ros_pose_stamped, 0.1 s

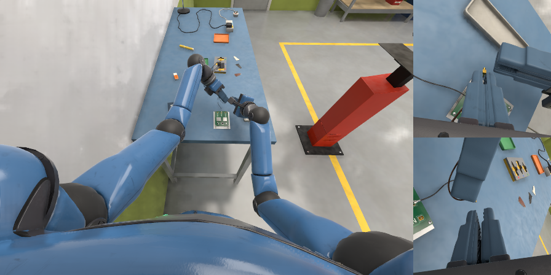R 687 -41 80, 80 39 -45, 55 -22 80, 7. L 688 5 78, -2 -62 -79, -75 -51 42, 3. Camera 99 11 638, 53 8 -85, 15 -99 0
right_pose: {position: {x: 0.6869, y: -0.0413, z: 0.0797}, orientation: {x: 0.601, y: 0.602, z: 0.497, w: 0.170}}
right_gripper: {position: 0.0073}
left_pose: {position: {x: 0.6882, y: 0.0053, z: 0.0784}, orientation: {x: 0.861, y: -0.391, z: 0.128, w: 0.300}}
left_gripper: {position: 0.0027}

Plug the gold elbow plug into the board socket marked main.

right_pose: {position: {x: 0.6885, y: -0.0631, z: 0.0847}, orientation: {x: 0.593, y: 0.606, z: 0.506, w: 0.162}}
right_gripper: {position: 0.0087}
left_pose: {position: {x: 0.6858, y: 0.0046, z: 0.0775}, orientation: {x: 0.827, y: -0.491, z: 0.115, w: 0.247}}
left_gripper: {position: 0.0000}
